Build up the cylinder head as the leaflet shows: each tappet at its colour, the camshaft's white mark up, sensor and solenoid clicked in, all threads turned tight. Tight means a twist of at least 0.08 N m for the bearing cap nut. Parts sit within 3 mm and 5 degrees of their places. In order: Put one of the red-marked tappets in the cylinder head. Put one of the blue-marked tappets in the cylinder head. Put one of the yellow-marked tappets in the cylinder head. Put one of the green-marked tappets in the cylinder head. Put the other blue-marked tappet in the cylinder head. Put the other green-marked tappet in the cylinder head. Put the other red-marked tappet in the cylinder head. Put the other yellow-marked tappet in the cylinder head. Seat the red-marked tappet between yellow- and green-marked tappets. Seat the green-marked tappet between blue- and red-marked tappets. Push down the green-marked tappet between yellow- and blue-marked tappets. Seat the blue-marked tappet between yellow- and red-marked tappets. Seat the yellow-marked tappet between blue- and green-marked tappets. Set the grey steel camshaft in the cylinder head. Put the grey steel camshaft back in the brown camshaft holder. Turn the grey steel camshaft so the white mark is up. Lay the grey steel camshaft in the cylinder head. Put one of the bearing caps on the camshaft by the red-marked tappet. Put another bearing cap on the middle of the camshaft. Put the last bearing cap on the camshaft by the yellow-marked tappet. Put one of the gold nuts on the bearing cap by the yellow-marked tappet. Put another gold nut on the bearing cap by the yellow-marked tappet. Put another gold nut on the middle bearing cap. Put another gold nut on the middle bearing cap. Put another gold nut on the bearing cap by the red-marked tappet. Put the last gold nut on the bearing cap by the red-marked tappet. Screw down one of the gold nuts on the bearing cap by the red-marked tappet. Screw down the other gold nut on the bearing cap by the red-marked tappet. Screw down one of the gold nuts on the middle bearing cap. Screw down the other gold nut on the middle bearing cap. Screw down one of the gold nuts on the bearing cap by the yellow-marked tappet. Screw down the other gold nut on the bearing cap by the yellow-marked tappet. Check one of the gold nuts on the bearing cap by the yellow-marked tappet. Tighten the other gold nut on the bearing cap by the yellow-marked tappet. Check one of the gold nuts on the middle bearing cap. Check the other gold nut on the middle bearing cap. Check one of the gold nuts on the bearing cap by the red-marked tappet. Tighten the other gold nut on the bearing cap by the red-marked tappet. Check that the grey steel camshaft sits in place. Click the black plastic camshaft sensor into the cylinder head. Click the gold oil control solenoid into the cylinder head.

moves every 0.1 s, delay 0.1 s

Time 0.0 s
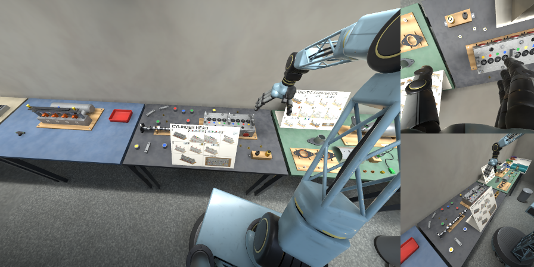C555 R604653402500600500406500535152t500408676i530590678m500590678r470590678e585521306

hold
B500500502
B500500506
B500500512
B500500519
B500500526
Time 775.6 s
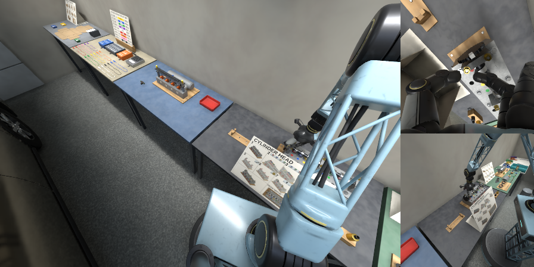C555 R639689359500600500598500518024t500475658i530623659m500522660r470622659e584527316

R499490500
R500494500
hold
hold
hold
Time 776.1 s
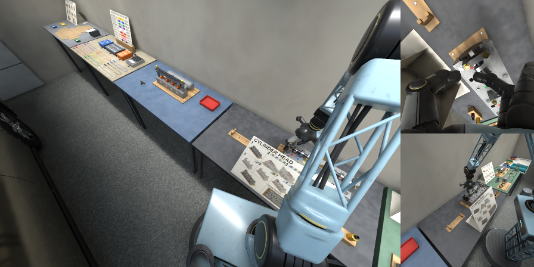C555 R639685359500600500598500518024t500475658i530623659m500522660r470622659e582525313

Rt500498503m500502503
Rt500484514m500517513
Rt500462521m500541520
Rt500445515m500555514
Rt500448504m500548504
Rt500469498m500529497
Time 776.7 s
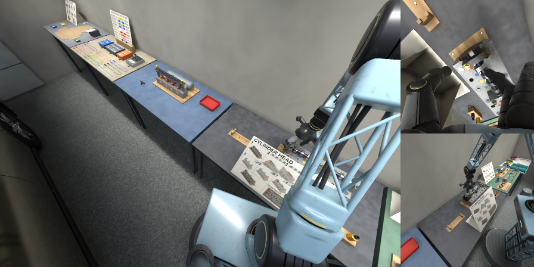C555 R639685359500600500598500518097t500442679i530623659m500562681r470622659e582525313

Rt500483496
Rm500504499
hold
R500496500t500502499i500502498m500496500r500502498
R500490501500498500500t500505500m500495500
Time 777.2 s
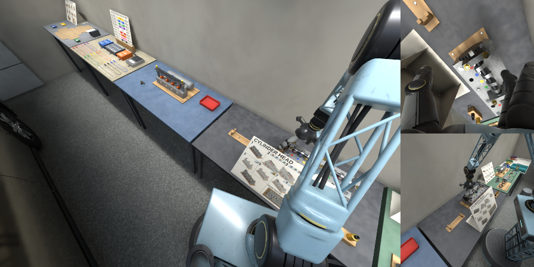C555 R639685359500600500598500518152t500408676i530623659m500591678r470622659e582525313

R500486504500494500500m500496500
R500487507500489500500t500504500m500496500r500503497
R500491509500485500500t500504500m500496500
R500495508500484500500m500496500
R500498507500484500500t500503500m500496500
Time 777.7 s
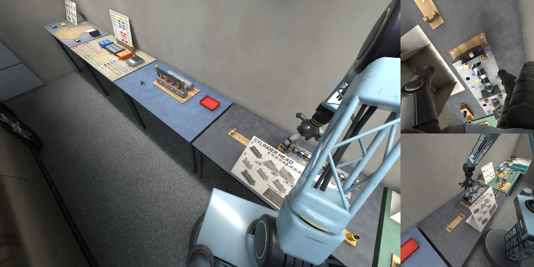C555 R639679361500600500595500533145t500415676i530622660m500583678r470621660e582523310

R500499507500484500500t500503500m500496500
R500500507500484500500m500496500
R500501507500484500500t500503499m500496499
R500502507500484500500t500503499m500497499
R500504508500484500500t500503500m500496500
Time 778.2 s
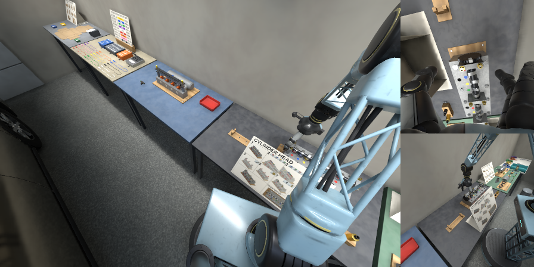C555 R639679365500600500580500560133t500419676i530622660m500576678r470621660e584523310

R500506508500487500500t500503500m500495500
R500508505500492500500t500504500m500494500
R500507503t500504500m500495500e500504506
R500504501t500504500m500495500
Rt500503500m500495500
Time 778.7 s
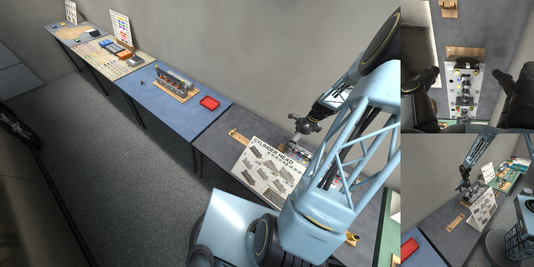C555 R639682368500600500567501575121t500424676i530622660m500569678r470621660e587526312

Rt500503500m500495500
Rt500504500m500495500
Rt500504500m500494500
Rt500504500m500495500
Rt500505500m500495500
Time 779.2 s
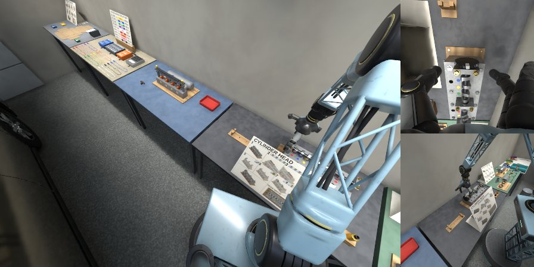C555 R639683368500600500567500574109t500429676i530622660m500561678r470621660e587526312

Rt500505500m500494500
Rt500505500m500495500
Rt500505500m500495500
Rt500505500m500495500
Rt500505500m500495500
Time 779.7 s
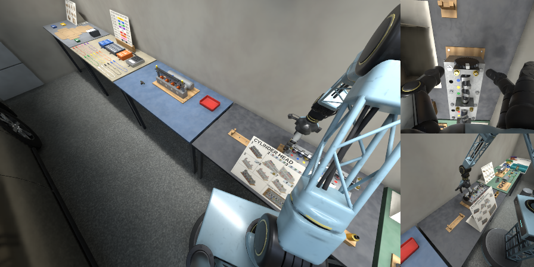C555 R639683368500600500567500574095t500435676i530622660m500553678r470621660e587526312

Rt500505500m500495500
Rt500505500m500495500
Rt500505500m500495500
Rt500504500m500495500
Rt500504500m500495500
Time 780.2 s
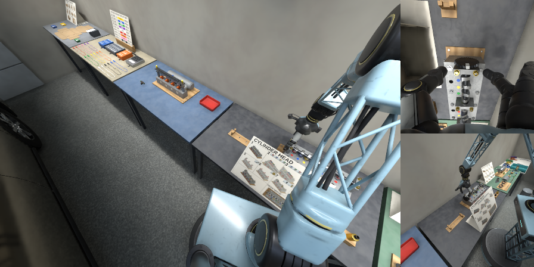C555 R639683368500600500567500574081t500442676i530622660m500546678r470621660e587526312

Rt500504500m500495500
Rt500505500m500495500
Rt500505500m500495500
Rt500505500m500495500
Rt500505500m500495500
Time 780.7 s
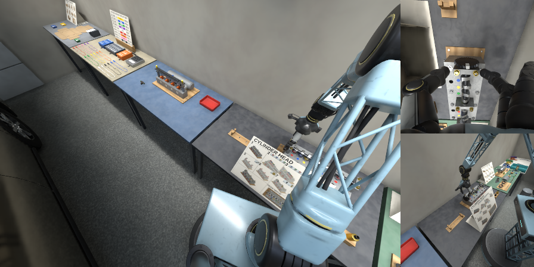C555 R639683368500600500567500574068t500448676i530622660m500539678r470621660e587526312

Rt500505500m500495500
Rt500505500m500495500
Rt500505500m500495500
Rt500505500m500495500
Rt500505500m500495500
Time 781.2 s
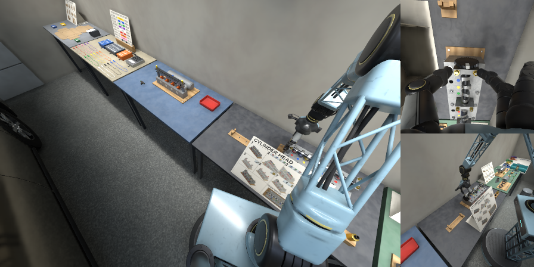C555 R639683368500600500567500574054t500455676i530622660m500531678r470621660e587526312

Rt500505500m500495500
Rt500505500m500495500
Rt500505500m500495500
Rt500506500m500495500
Rt500506499m500495500
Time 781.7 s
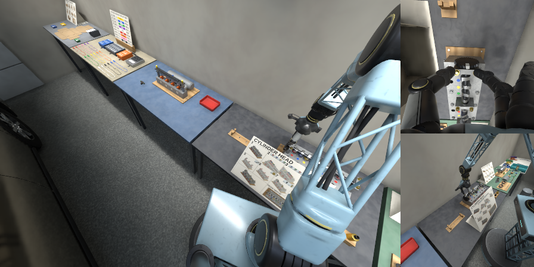C555 R639683368500600500567500574039t500461676i530622660m500524678r470621660e587526312

Rt500506499m500495500
Rt500506500m500495500
Rm500495500
Rt500504500m500495500
Rt500505500m500495500
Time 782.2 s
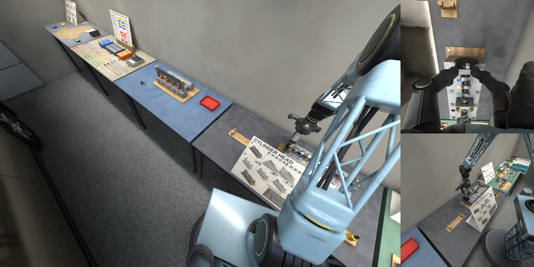C555 R639683368500600500567500574024t500469676i530622660m500517678r470621660e587526312

Rt500505500m500495500
Rt500505500m500495500
Rt500505500m500495500
Rt500505500m500496500
Rt500505500
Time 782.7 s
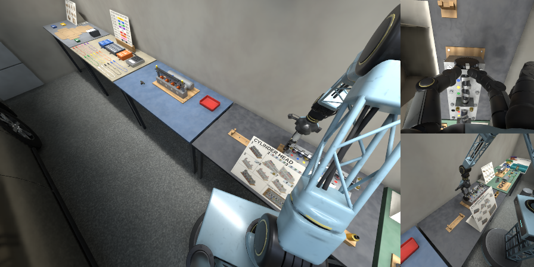C555 R639683368500600500567500574010t500476676i530622659m500509678r470621660e587526312

Rt500505500
Rt500505500
R501504501t500505500
R502508502t500505500
R502510502500499500500t500505500
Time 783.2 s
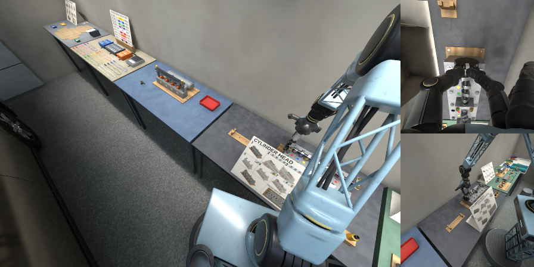C555 R639683369500600500567500574001t500483676i530622659m500507678r470621660e587526313

R501509501t500505500
R500507500t500505500
R500505500t500503499m500495498
Rt500511495i500500499m500482491r500501499
Rt500520489i500497503m500468481r500498502
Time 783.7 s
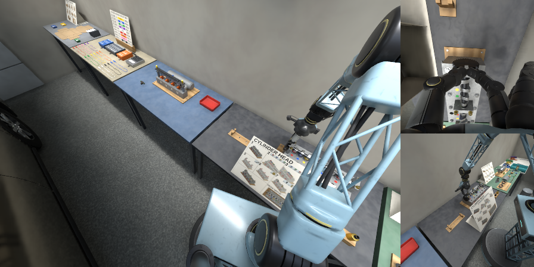C555 R639687369499600500566501575000t500488676i530622659m500508678r470621660e589528315

R500504500t500528484i500494505m500458471r500495504
R499504499i500493505r500493505
R498504498i500492506m500460472r500493505
R498504498i500493505r500492505
R497504497i500493505r500492505
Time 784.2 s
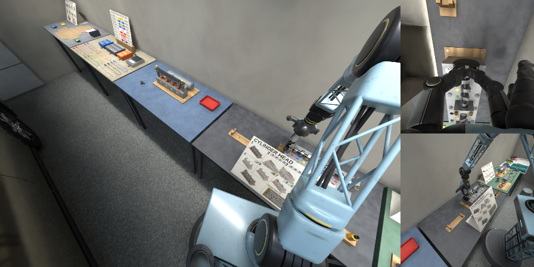C555 R639687369500600500566500575000t500489675i530613667m500505677r470613667e588528315

R497504496i500495503r500492505
R497504497i500498501r500492505
R498503498i500499500r500494503
R498499498i500497502r500496502
R498494498i500495503r500497501
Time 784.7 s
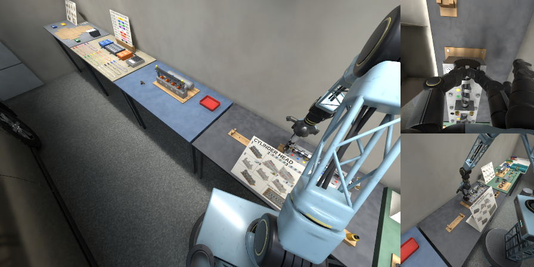C555 R638687368500600500566500575000t500489675i530606671m500505677r470601674e588527314

R501489500r500497501
R503488503i500499500r500497501
R502492503t500526485i500499500r500497501
Rt500522488i500495503m500466478r500492503
Rt500516491i500491504m500474484r500491504
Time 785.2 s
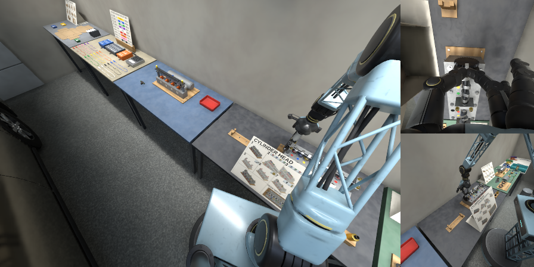C555 R638682368500600500566500575000t500489675i530602673m500505677r470596676e587526312

Rt500510494i500491504m500482490r500491503
Rt500504497i500491504m500491495r500491503
Rt500498500i500493503m500501500r500493502
Rt500498500i500502499r500508497
Ri500511494m500501500r500517493
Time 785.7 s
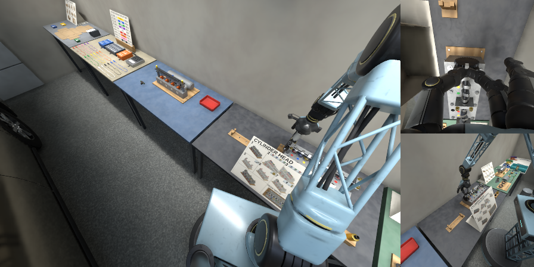C555 R638682368500600500566500575000t500487675i530589679m500506677r470583680e587526312

Ri500515492r500520492
Rt500509495i500515492m500486492r500516492
Rt500496501i500526482m500503502r500527482
Rt500497501
R500493498t500496501m500505502
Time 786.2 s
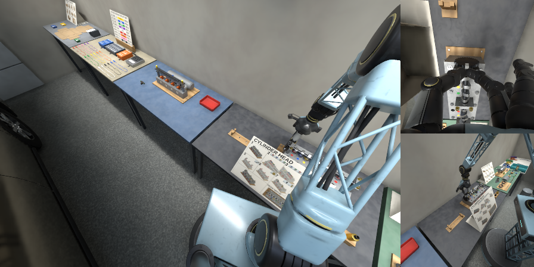C555 R638682368500600500566500575000t500486674i530610668m500506676r470610668e587526312

R501484496500501500500t500496501m500509501r500504496
R504476489500504500500t500494501m500511500
R507472480500508500500t500492501m500512500
R511473465500514500500t500491500m500511499
R514477453500520500500t500490500m500510500
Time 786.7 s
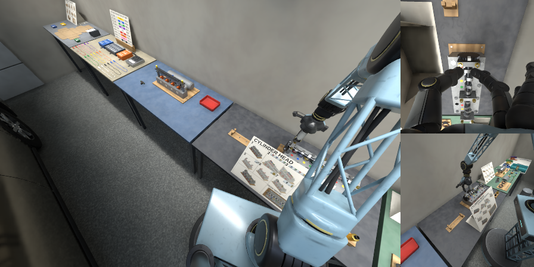C555 R640673363500600500571500571017t500479676i530624657m500519679r470624657e584520305

R517484446500527500500t500489500m500510500
R518490444499532501500t500492500
R519495444499535501500
R519499444499537500500
R518500444499537500500t500501500
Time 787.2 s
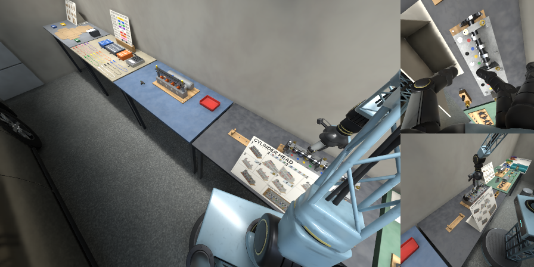C555 R649665336500600501597500526042t500466676i530624657m500532678r470624657e582512291

R517500446499537500500t500501500
R517501447499538500500m500499500
R517502447499538500500
R517505447499538500500
R517507446499538500500
